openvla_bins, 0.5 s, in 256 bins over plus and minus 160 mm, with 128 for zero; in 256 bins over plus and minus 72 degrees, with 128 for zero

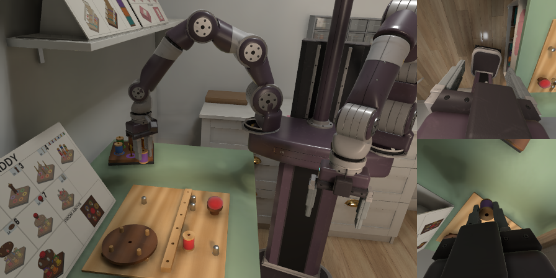R -224 52 1048, -4 92 40, 70 -26 67, 30. L 280 171 686, -4 91 41, -93 -18 31, 94. Base. Camera 1377, 4 -91 -41

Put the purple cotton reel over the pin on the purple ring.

82 90 203 128 144 135 55 128 128 128 128 128 128 255 128 128 128
